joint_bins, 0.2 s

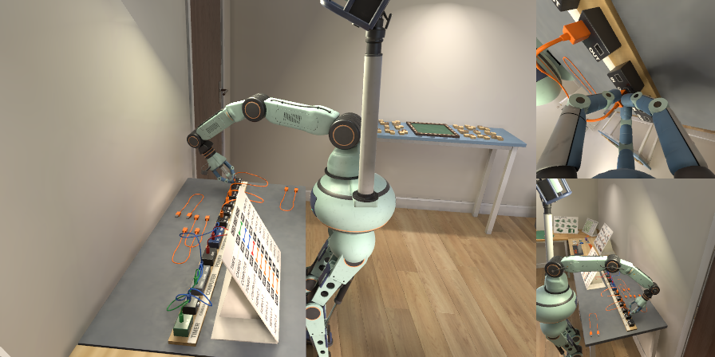R joints 18 73 50 -8 90 47, 470 -202 64, -62 3 -78, 36 -88 -32, 5, tips 0 -16 145, 1 1 143, -12 8 146. Torso joints 313. Base. Camera 171 1476 843, 7 -91 -41, -99 -9 4

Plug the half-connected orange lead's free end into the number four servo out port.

128 128 128 128 128 128 0 128 126 129 130 129 129 126 130 130 128 128 128 128
